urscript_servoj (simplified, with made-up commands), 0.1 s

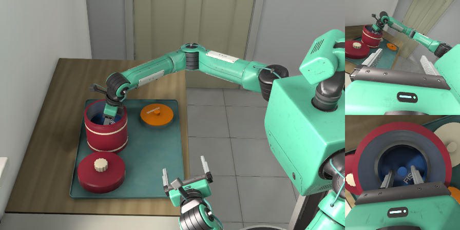R joints 70 61 -68 88 -112 83 47, 670 -474 996, 25 -10 -96, -36 -93 1, 48. L joints 40 17 -18 110 -73 78 -17, 514 24 1216, -17 -98 -8, -93 13 34, 110. Torso joints 686. Base. Camera 838 826 2169, -25 -71 -66, -95 30 4
right: servoj([1.2142, 1.0614, -1.1875, 1.5381, -1.9510, 1.4448, 0.8158])
right: rq_move(144)
left: servoj([0.6981, 0.3045, -0.3081, 1.9161, -1.2763, 1.3580, -0.3028])
left: rq_move(0)
set_torso([0.686])
set_base([0.000, 0.000, 0.0000])

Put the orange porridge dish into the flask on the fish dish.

right: servoj([1.2493, 1.0781, -1.1691, 1.5739, -1.9543, 1.4946, 0.8564])
left: servoj([0.6977, 0.3049, -0.3077, 1.9174, -1.2761, 1.3579, -0.3024])
set_base([0.000, 0.000, -0.0002])
